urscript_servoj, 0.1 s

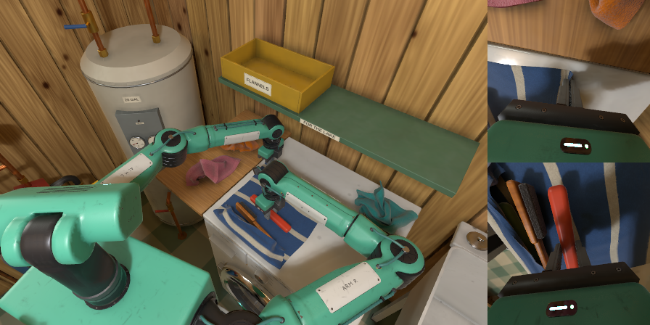R joints 82 42 -87 115 -96 91 7, 511 -157 43, 0 -1 -100, 91 -41 0, 27. L joints 90 -9 -107 36 104 -80 -63, 746 -66 13, 0 0 -100, 96 -28 0, 2. Torso joints 579. Base. Camera 11 -306 899, 59 29 -75, 41 -91 -3
servoj([1.4387, 0.7314, -1.5099, 2.0040, -1.6760, 1.5949, 0.1224]) # right
rq_move(191) # right
servoj([1.5736, -0.1486, -1.8739, 0.6308, 1.8180, -1.3898, -1.1005]) # left
rq_move(250) # left
set_torso([0.579])
set_base([0.000, 0.000, 0.0000])

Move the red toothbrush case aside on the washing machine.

servoj([1.4457, 0.7514, -1.5017, 1.9131, -1.6672, 1.5926, -0.0380]) # right
rq_move(196) # right
servoj([1.5680, -0.1497, -1.8754, 0.6279, 1.8171, -1.3865, -1.1026]) # left
rq_move(255) # left
set_base([0.000, 0.000, 0.0005])
